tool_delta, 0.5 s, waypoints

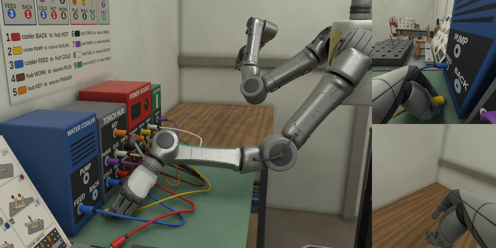R 263 214 1841, -41 91 -12, -21 3 98, 18, tips 15 27 134, 16 75 136, 7 47 80, -11 43 71. L -199 492 887, -61 79 5, 5 -2 100, 4, tips 16 -35 134, 19 -64 135, 7 -47 77, -11 -44 68. Base. Camera 507, 0 27 96, 100 0 0

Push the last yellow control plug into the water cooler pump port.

R500500500t500500500i500500500m500500500r500500500 L500500499500500500496t502483495i501516494m500500494r500499494 B500500500
